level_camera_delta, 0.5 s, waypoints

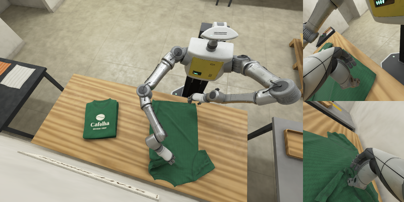R 55 1161 139, 7 99 -7, 76 -10 -64, 34, tips 14 25 134, 26 76 136, 6 75 136, -11 75 131. L 286 1097 544, 0 100 1, 89 1 -46, 43, tips 14 -21 134, 25 -80 135, 6 -80 135, -12 -81 131. Base. Camera 1220, -5 89 46, 100 6 0

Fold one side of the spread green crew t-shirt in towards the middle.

R491528503499498499498t500501500i499499499m500500500r500499500 L500500500500500500501t500500500i500499500r500500500 B500500500
